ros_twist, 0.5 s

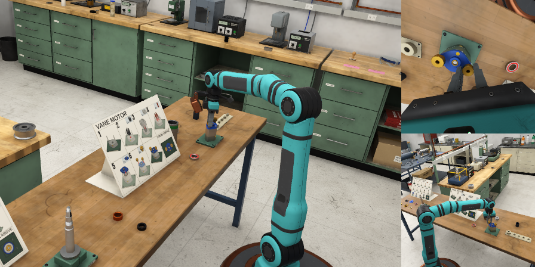R 469 -467 113, 0 0 -100, -31 95 0, 25. Camera 267 1308 924, 12 -89 -44, -98 -18 11

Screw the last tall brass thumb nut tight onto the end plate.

twist: {linear: {x: 0.001, y: 0.000, z: 0.000}, angular: {x: 0.01, y: 0.02, z: -2.06}}
gripper: {position: 0.000}
